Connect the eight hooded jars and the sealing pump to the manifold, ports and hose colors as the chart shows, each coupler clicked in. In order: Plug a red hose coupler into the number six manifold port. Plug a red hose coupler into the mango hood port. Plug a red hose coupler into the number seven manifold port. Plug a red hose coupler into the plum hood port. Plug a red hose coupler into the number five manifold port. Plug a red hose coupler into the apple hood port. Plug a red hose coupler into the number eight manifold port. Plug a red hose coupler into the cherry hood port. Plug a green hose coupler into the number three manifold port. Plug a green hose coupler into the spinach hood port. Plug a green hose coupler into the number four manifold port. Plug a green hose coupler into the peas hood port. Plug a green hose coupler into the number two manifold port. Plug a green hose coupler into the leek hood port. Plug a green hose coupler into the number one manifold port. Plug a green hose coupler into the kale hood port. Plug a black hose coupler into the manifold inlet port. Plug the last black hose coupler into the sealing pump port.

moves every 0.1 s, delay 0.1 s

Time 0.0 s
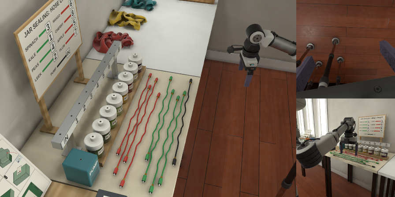C544 R613737531500600499500501600110e695715523

hold
R500498500
R500492500e500492500
R500485500e500485500
R500479500e499480501
R500475500e499477501
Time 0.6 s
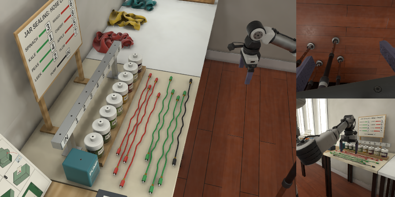C544 R613732531500600499500501600110e695711523

R500476500e500477500
R500481500e500480500
R500481500e500480500
R500477500e500478500
R500480500e500481500
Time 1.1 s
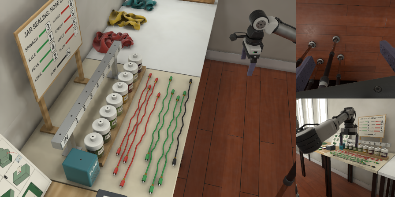C544 R613718531500600499500501600110e695697523

R500484500e499484501
R500482500e500482500
R500481500e500480500
R500484500e501481500
R500491500e502489500
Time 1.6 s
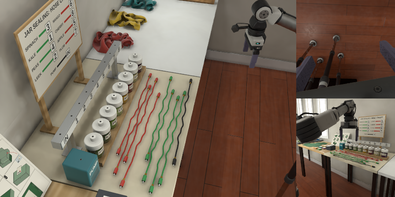C544 R613709531500600499500501600110e695687523

Re500497500
hold
hold
hold
hold
B503499498
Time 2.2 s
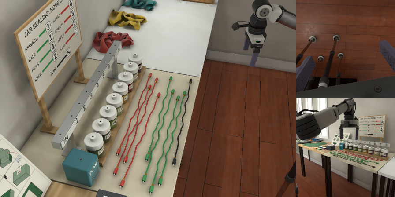C544 R613708531500600499500501600110e695686523

B511497494
B522493487
B534489480
B544486475
B552484471
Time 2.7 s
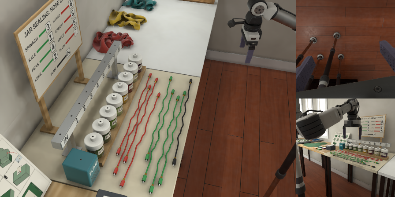C544 R607708540500600499505501600110e686686529

B557482467
B560480465
B561480465
B559481466
B554482469
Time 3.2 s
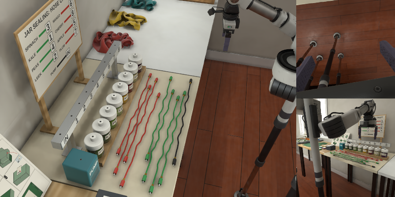C544 R588708565500600499518501598110e666686545

B547484472
B539487477
B529491483
B518495490
hold
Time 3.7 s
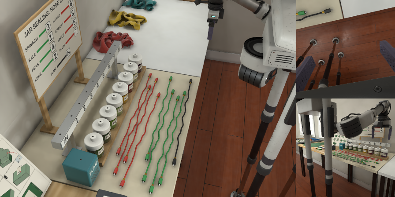C544 R578708584500600499526501597110e655686556

hold
B500500500
R499501500
R493505502501497498500
R487509502502494496500
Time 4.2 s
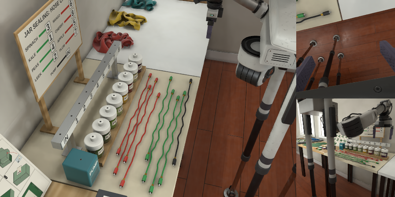C544 R578708585500600499527501596110e655686556

R479514503503490494500e483494512
R471521504505486492500e476489515
R464526504507481490500e468488518
R459529503508477489500e462488519
R456531501509475487500e456487519
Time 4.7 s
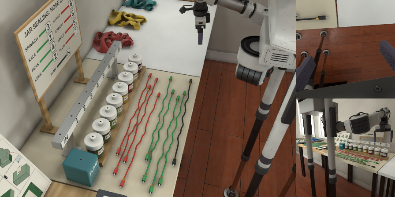C544 R563719587514598510499490599110e639681565

R454533500511472486500e449488518
R453532499512468485500e446487515
R454531497513466484500e445485511
R455529495514466484500e442483506
R456525495514466484500e444484502
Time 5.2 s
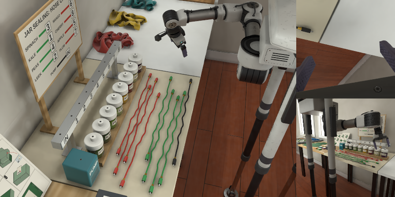C544 R541735587526588539447480582110e615675572

R458521494513466485500e448485498
R461516494512468485500e452486495
R465512493512471486500e457487493
R469509493511475488500e461489491
R474507493509479490500e469490491
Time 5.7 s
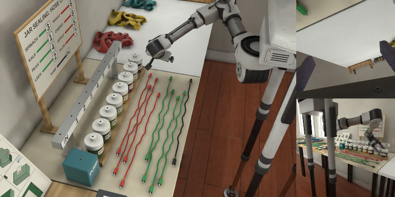C544 R517746583513566574404490526110e583666570

R480504495507483492500e477492492
R486502496505488494500e484494494
R492501497503493497500e492496497
R497501499
hold
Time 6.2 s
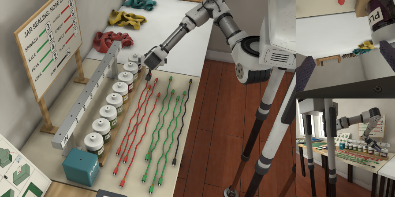C544 R509748581502558582400500503110e575663567

hold
R500503501500500500460
R499507502500500500460
R497512504500500500460
R495516506
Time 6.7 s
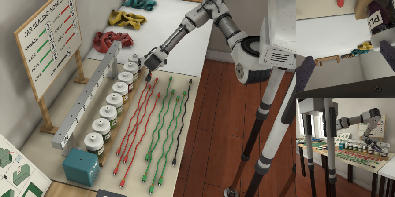C544 R509751582502558582400500502110e574665567

R495519507
R497526508499501498460
R496523506500501499460
R498521503500500500460
R499521501500500500468
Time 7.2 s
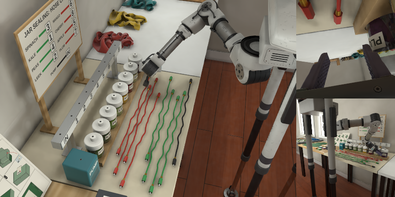C544 R506761585502557582400500503049e571673568

R500520500
R500515500
R500509500e496504499
R500504500
hold
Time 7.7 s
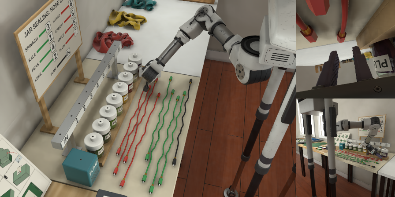C544 R506769585502557582400500503025e568679567

hold
hold
R500503500
R500507500499501500500
R500511499499502500500
R500512499500502500500
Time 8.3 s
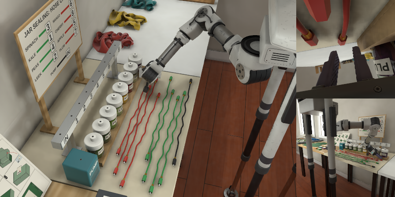C544 R506772586503558582400500504025e568681567

R500510500
R500507500
R500504500
hold
hold
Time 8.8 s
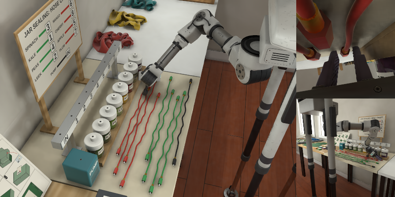C544 R506776585504557582400500505025e567684567

R500500500500500500475
hold
hold
hold
hold
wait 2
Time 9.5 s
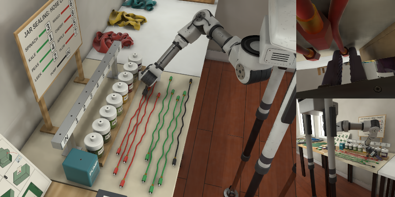C544 R506776585504557582400500505013e567684567

hold
R502494499499501500500
R505486498498502502500
R507476497496504505500
R509470495493507507500e520478505
R509469494490511511500
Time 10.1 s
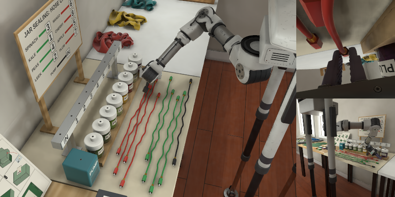C544 R509768584505561579401495510013e573677569

R507472493487513514500
R505474492485515516500
R504475491484517517500
R503475491483517518500
R502475491483517518500
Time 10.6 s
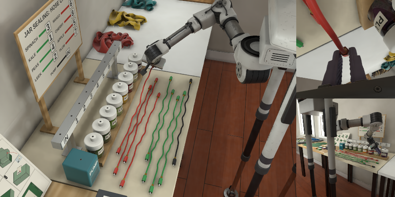C544 R512753579503581559412474540013e592673572

R503475491484517518500e534502502
R502475490484516518500e534503501
R502474491483516518500
R501473491483517518500
R501473491484517518500
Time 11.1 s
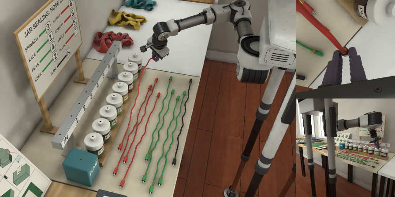C544 R513739574487594532442466574013e610676573

R500473491484516518500
R499474491484516517500e526514497
R494476490484515517500e519513496
R482481486487513514500
R468487483490510511500
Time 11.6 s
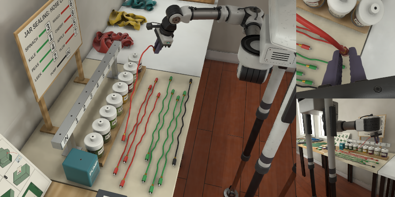C544 R511725569463592512478478595013e621684571

R453492481493507508500
R443498481494506507500
R437499486494507508500e448504504
R436499491493507509500e451505500
R439500495493507508500e453509496
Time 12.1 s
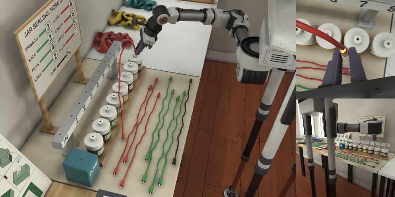C544 R482722560451587506494490599013e596687574

R442503499494506507500e454510494
R449505500497504505500e459505492
R457507500499502503500e465503492
R469504500e474502493
R481504501e483502495
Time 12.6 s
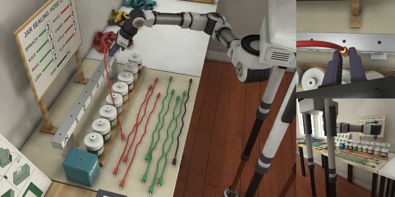C544 R455724559444583504503498600013e575690570

R491501501e491501497
R497501501e497501499
hold
hold
hold
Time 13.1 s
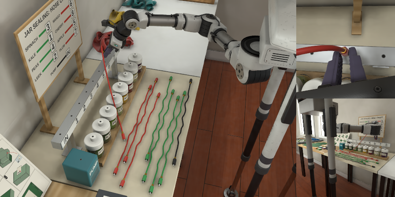C544 R451725560443582504503497600013e572690569

hold
hold
hold
hold
hold
hold
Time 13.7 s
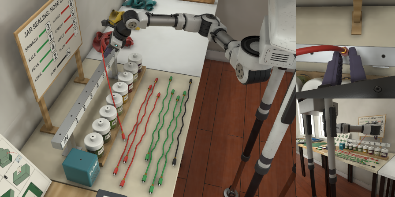C544 R451725560444582504503497600013e572690569

hold
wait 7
R500502499
R501505499499500500500
R501508499499499501500
R500511499499499501500
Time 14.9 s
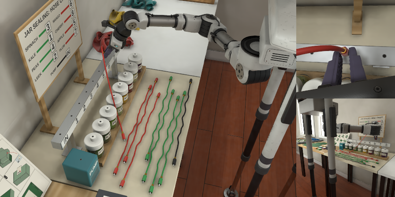C544 R451726559443582503503498600013e573692569

R500512499
R500511500
R500511500
R501512500
R501513500
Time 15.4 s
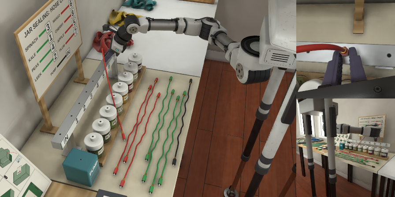C544 R451731559442581503502498600013e574695569

R500514500
hold
R500508500
R501503500e498495500
R501498500e497493500
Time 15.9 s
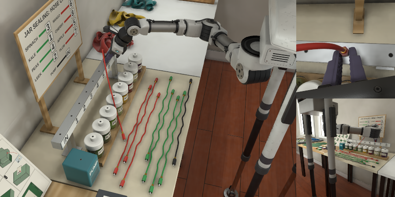C544 R451732559441581503502498600013e574695569

R501497500e498495500
hold
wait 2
R501497500500500500513
hold
hold
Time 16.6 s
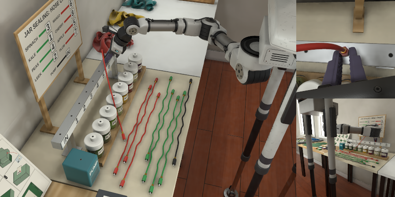C544 R451732559443582502502498600013e573694569

hold
hold
hold
hold
hold
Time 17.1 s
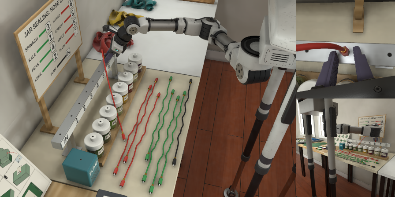C544 R451731559443582502502498600026e574694569

R507499500
R516498500
R531496500
R544495500e541500509
R555496500e551501508
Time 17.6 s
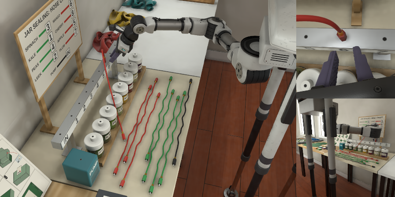C544 R464730559443582503502498600026e586695572

R560498499e557503505
R557501496499501499500e553504501
R550504489497503498503e542503498
R532509474494507495500
R514515460492511493500
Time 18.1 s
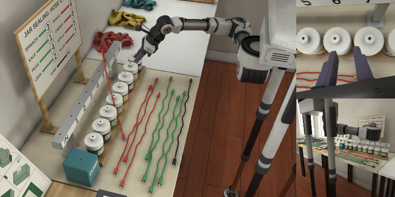C544 R491730553445583502508503600029e609697573

R499520448490515492500
R492522442488517491500e456504500
R489522440487517491500e450505497
R489522440488517491500e448509493
R490522440488517491500e447514488
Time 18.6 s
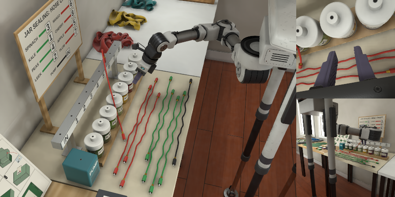C544 R487742522459591498539519590029e586700571

R489522440487517491500e449515485
R489522440487517491500
R490522440488517491500
R489522442488517492500e458522474
R489524447489516492500e464521474
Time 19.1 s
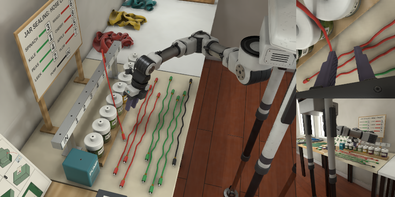C544 R481754490473596488569528567029e560710560

R491527459490514493500e476523477
R492529472491512494500e487523482
R494525485494508496500
R496517493496505498500
R498508498
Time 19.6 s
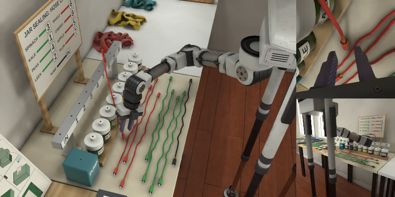C544 R477767476480596480583528548029e552721551

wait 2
R500500500
R500501500
R499504500499500500500
R497507499497500499500
R496511498497501499500
